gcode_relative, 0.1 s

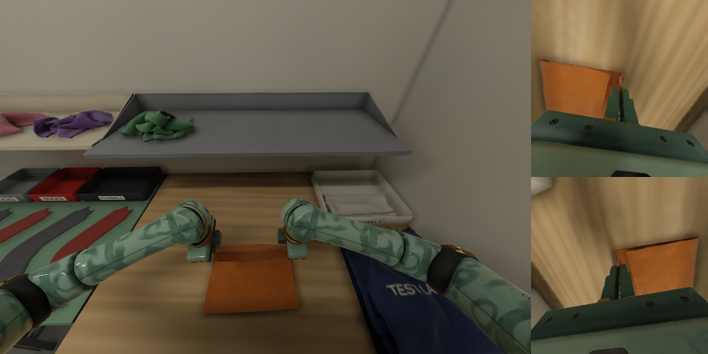R 425 -78 95, 24 1 -97, -97 -3 -24, 4. L 417 164 96, 24 0 -97, 97 3 24, 4. Base. Head 0 40. Camera 142 0 611, 76 0 -64, 0 -100 0

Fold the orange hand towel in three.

T1 G91 G1 X-12.6 Y-0.6 Z-0.7 A0.0 B-1.7 C0.0 S0.0
T2 G91 G1 X-11.8 Y-0.4 Z-1.4 A0.1 B-1.7 C0.0 S0.0
